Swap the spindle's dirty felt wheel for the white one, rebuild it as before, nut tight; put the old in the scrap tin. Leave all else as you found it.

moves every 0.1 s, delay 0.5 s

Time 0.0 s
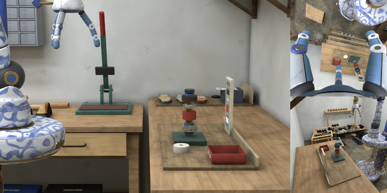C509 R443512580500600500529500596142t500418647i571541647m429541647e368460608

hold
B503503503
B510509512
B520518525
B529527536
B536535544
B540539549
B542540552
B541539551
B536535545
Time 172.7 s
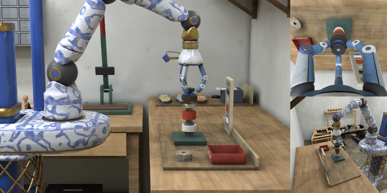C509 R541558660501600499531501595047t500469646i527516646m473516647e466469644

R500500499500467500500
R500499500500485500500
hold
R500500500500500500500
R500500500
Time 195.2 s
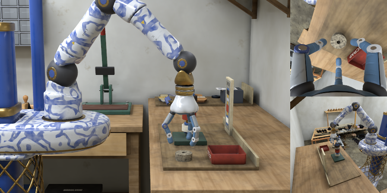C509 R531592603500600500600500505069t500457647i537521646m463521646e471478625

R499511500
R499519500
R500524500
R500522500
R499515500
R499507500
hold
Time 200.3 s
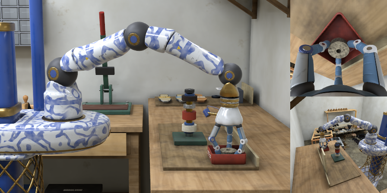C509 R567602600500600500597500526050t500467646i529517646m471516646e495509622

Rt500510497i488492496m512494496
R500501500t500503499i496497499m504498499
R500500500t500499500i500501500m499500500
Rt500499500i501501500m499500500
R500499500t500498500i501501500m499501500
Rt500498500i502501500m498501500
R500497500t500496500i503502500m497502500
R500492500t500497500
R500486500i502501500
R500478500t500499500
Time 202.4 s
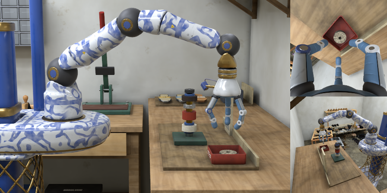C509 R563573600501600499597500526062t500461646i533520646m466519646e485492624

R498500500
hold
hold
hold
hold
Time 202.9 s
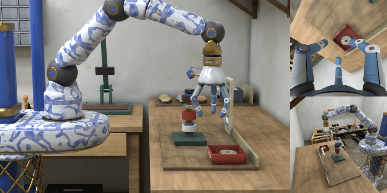C509 R552567600500600500597500525062t500461646i534520646m466519646e477484624

hold
hold
hold
hold
hold
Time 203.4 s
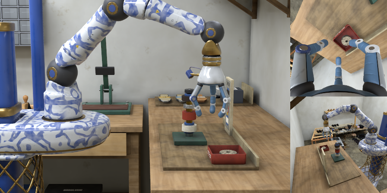C509 R552568600500600500597500525062t500461646i534520646m466519646e477484624

hold
hold
hold
hold
hold
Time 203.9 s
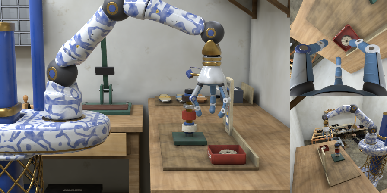C509 R552568600500600500597500525062t500461646i534520646m466519646e478484624

done
